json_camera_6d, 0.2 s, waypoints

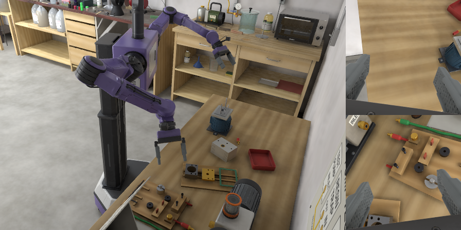R -3 183 1157, 13 98 -14, -99 12 -8, 94. L 349 -318 1792, 47 87 -13, -75 31 -59, 94. Base. Camera 934, 6 -85 -53
{"right": {"position": [-0.003, 0.183, 1.157], "rotation": [0.059, -0.151, -0.987, -0.989, 0.124, -0.078], "gripper": 0.094}, "left": {"position": [0.349, -0.318, 1.792], "rotation": [0.472, -0.370, -0.800, -0.748, 0.312, -0.586], "gripper": 0.094}, "base": [0.000, 0.000, 0.000]}

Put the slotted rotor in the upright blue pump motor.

{"right": {"position": [-0.037, 0.185, 1.144], "rotation": [0.049, -0.199, -0.979, -0.999, -0.024, -0.045], "gripper": 0.094}, "left": {"position": [0.349, -0.318, 1.792], "rotation": [0.472, -0.370, -0.800, -0.748, 0.313, -0.585], "gripper": 0.094}, "base": [0.000, 0.000, -0.001]}
